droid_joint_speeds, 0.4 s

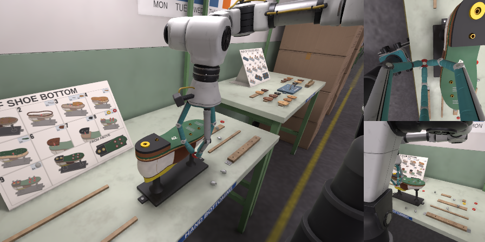R joints 83 14 -97 100 -99 83 -43, 389 88 173, 1 0 -100, 65 -76 1, 11, tips 0 -12 198, 12 7 198, -9 5 198. Torso joints 455. Base. Camera 242 495 482, 39 -80 -45, -89 -46 5

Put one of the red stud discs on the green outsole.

[0.12, 0.43, 0.08, 0.05, 0.13, 0.07, -0.41, 1.00, 0.000, 0.000, 0.000, 0.000, 0.000, 0.000, 0.000, 0.000, 0.000, 0.000, 0.000, 0.000, 0.000]
